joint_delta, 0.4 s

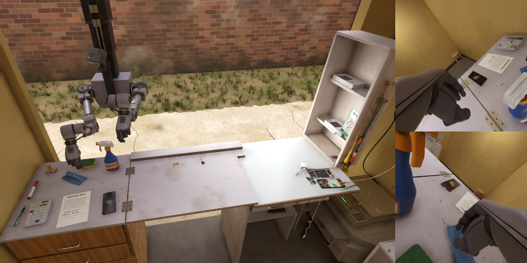R joints 58 -15 69 -4 -91 -8, 705 -114 103, -1 0 -100, 96 29 -1, 16, tips 15 31 124, 22 62 125, 5 63 125, -11 40 66, -27 38 60. L joints 78 -10 63 -4 -105 1, 700 174 284, 0 0 -100, -99 10 0, 26, tips 15 -26 125, 22 -67 126, 5 -67 125, -11 -40 66, -27 -37 59. Torso joints 421. Base. Camera 1831 484 1086, -82 9 -57, 11 99 0

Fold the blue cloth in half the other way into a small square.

R492512498461517551508t500496500i500504500m500504500r500500500l500501500 L500500500500500500501t499499500i500500500m500500500r500500499l500500500 B500500500
